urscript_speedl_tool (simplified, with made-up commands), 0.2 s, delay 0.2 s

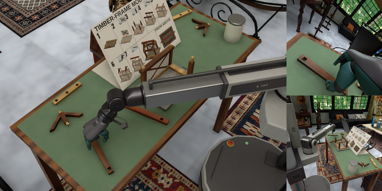R -184 1124 657, 0 100 0, -86 0 -51, 30, tips 15 14 122, 15 82 123, 6 36 87, -8 31 78, -18 32 71. Base. Camera 1188, 0 78 63, 100 0 0

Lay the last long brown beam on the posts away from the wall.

speedl(in_tool([0.004, -0.003, 0.085, -0.06, 0.01, 0.00]), a=5)
rq_move(214)
set_thumb([0.000, 0.030, 0.000])
set_index([0.003, -0.036, 0.000])
set_middle([0.000, 0.000, 0.000])
set_ring([0.000, 0.000, 0.000])
set_little([0.000, 0.000, 0.000])
set_base([0.000, 0.000, 0.00])
